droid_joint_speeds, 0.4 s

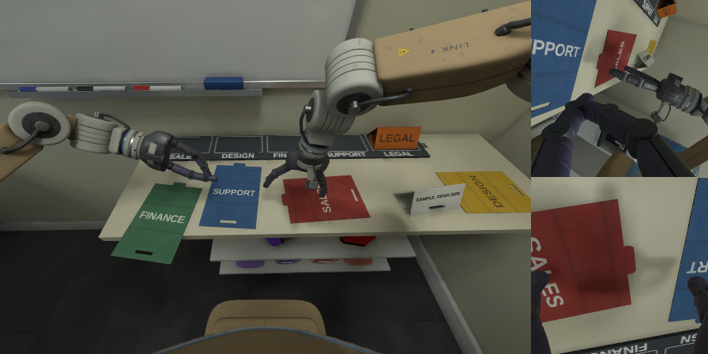R joints 117 7 -118 93 -56 19 94, 421 -76 819, 5 14 -99, 10 99 14, 126, tips 0 -76 144, 0 75 145. L joints 65 48 -55 93 -58 31 -112, 438 130 893, 2 -91 -41, 35 -37 86, 0, tips 0 -26 136, 0 -34 156. Torso joints 375. Base. Head 0 50. Camera 113 1 1238, 64 0 -77, 0 -100 0

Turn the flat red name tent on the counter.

[0.16, 0.11, -0.28, 0.25, 0.42, -0.09, -1.57, 0.04, 0.000, 0.009, 0.005, 0.000, -0.016, 0.005, 0.01, -0.03, -0.01, -0.01, 0.00, -0.01, 0.01, 1.00, 0.000, -0.005, -0.003, 0.000, 0.000, 0.000, 0.001, 0.000, 0.000, 0.000, 0.00, 0.00]
